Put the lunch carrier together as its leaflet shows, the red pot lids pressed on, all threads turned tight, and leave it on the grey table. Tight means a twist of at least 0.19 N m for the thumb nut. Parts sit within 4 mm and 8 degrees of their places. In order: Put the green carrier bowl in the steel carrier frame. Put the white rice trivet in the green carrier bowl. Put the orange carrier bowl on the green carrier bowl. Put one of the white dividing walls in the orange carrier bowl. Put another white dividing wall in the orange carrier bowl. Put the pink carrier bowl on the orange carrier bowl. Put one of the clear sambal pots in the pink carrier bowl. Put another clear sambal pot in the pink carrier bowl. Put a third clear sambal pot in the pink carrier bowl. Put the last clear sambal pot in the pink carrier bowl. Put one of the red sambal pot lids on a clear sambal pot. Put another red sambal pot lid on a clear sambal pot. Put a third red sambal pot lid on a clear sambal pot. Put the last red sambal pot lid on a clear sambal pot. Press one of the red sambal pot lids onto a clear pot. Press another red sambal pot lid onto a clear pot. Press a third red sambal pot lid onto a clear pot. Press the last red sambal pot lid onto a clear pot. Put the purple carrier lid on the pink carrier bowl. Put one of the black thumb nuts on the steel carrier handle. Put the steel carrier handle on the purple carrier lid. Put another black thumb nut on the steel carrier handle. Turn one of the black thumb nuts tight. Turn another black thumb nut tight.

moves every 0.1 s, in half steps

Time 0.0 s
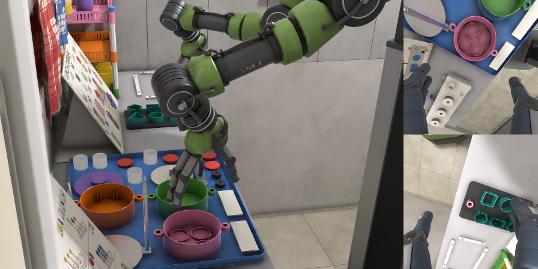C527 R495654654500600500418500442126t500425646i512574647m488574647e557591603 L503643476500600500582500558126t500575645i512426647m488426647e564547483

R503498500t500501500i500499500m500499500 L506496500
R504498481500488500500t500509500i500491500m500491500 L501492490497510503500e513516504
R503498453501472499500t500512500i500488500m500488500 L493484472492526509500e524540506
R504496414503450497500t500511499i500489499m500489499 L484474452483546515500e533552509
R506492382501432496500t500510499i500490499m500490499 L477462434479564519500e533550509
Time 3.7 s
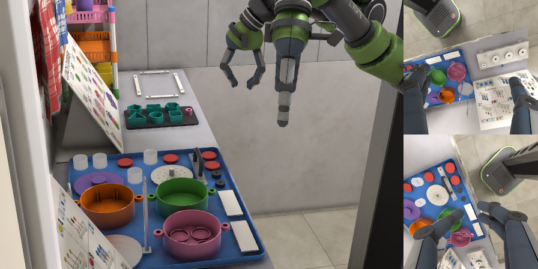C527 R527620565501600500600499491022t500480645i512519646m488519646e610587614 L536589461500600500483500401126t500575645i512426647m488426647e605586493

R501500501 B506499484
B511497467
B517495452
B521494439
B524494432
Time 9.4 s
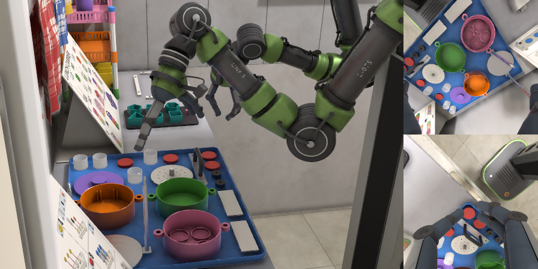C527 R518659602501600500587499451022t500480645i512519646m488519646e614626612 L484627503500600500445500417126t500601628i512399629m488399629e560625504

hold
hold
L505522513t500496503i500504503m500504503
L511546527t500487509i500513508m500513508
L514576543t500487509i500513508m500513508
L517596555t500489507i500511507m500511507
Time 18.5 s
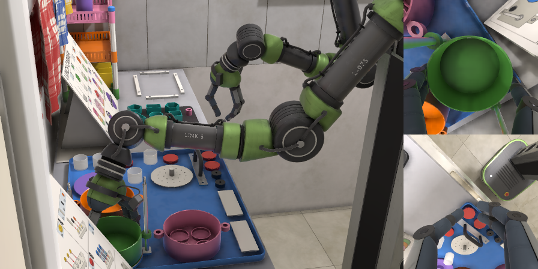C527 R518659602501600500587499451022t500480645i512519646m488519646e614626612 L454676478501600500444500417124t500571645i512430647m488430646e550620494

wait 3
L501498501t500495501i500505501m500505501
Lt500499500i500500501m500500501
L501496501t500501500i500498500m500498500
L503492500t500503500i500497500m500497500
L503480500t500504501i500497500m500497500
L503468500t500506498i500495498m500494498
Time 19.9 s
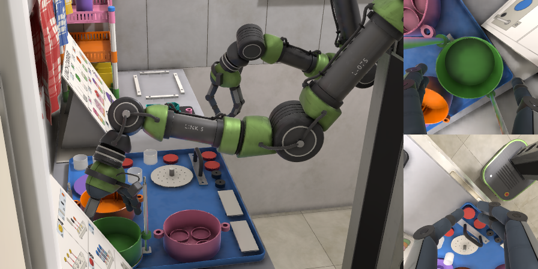C527 R518659602501600500587499451022t500480645i512519646m488519646e614626612 L453668478500600500444500417126t500579643i512422644m488422644e549619494

L501496501
hold
hold
hold
L508480515t500498501i500504502m500504502
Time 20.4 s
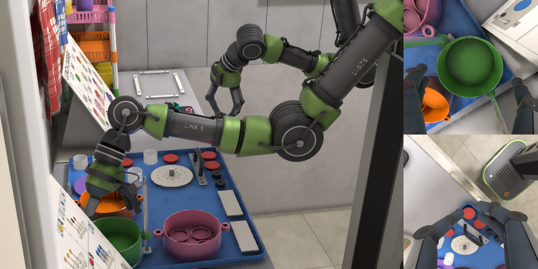C527 R518659602501600500587499451022t500480645i512519646m488519646e614626612 L453668478501600500444500417126t500579643i512422644m488422644e549619494

L515460536t500490502i500512502m500512502
L525442564i500512502m500512502
L534438589t500489502i500512501m500511501
L542444613t500486501i500512500m500512500
L548456630t500487500i500512500m500512500
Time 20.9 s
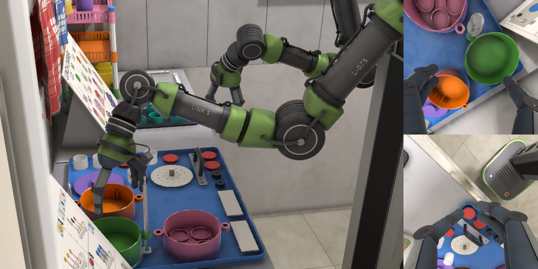C527 R518659602501600500587499451022t500480645i512519646m488519646e614626612 L458658493500600499444500417104t500562646i512441647m488440647e552621499

L550468640t500489500i500512500m500511500
L553480643t500489500i500512500m500512500
L554492647t500488500i500512500m500512500
L554500647t500489500i500512500m500512500
L554510647t500489500i500512500m500512500
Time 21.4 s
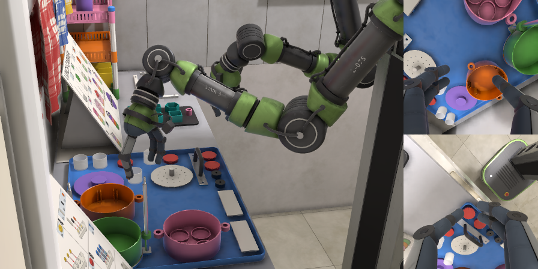C527 R518659602501600500587499451022t500480645i512519646m488519646e614626612 L468655521500600499444499417069t500544646i512459647m488458647e557622508

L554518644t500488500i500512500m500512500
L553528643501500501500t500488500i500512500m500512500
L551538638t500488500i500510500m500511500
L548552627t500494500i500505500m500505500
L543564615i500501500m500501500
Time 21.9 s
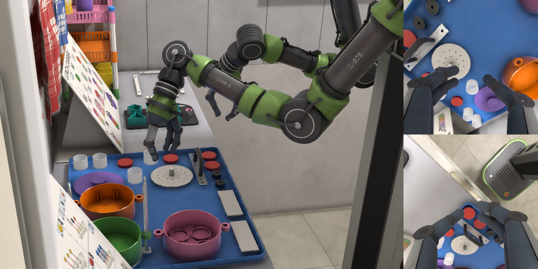C527 R518659602501600500587499451022t500480645i512519646m488519646e614626612 L478662549500600499444499417040t500529646i512472647m488472647e560622518

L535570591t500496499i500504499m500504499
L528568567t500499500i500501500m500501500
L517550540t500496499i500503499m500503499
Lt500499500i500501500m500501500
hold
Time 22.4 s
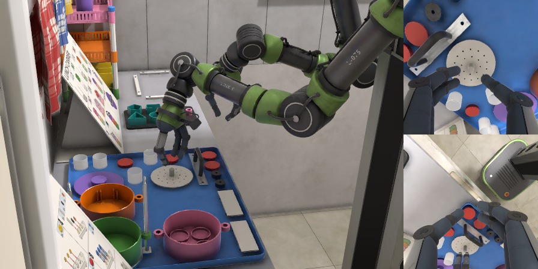C527 R518659602501600500587499451022t500480645i512519646m488519646e614626612 L482673560500600499444499417034t500526645i512475646m488475646e561621523

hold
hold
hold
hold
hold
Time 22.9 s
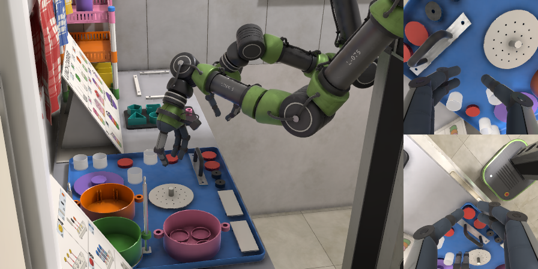C527 R518659602501600500587499451022t500480645i512519646m488519646e614626612 L482673560500600500444500417034t500526645i512475646m488475646e561621523

L505498474
L504498449
L506498421
L505498404501498499500
L507498402
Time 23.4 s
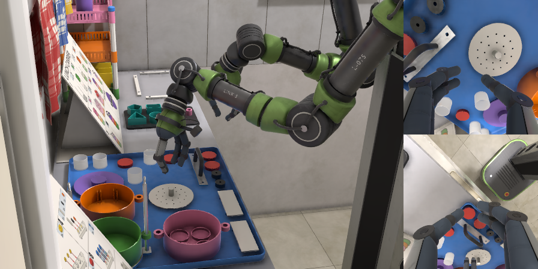C527 R518659602501600500587499451022t500480645i512519646m488519646e614626612 L482673548500600500444500417034t500526645i512475646m488475646e564624518

L506498412
L505498439
hold
hold
hold
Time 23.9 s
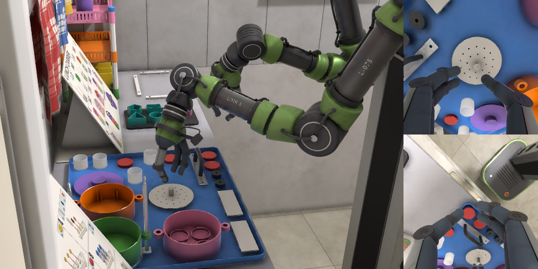C527 R518659602501600500587499451022t500480645i512519646m488519646e614626612 L483673539500600500444501417034t500526645i512475646m488475646e568627512

hold
L503500491
L501500484499502501500
L502500477
L502500477
L502500483
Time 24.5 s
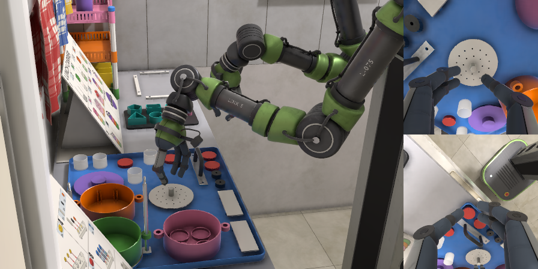C527 R518659602501600500587499451022t500480645i512519646m488519646e614626612 L483673536500600500444500417034t500526645i512475646m488475646e569627511

hold
hold
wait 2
L503510497
L503520497
L503534497
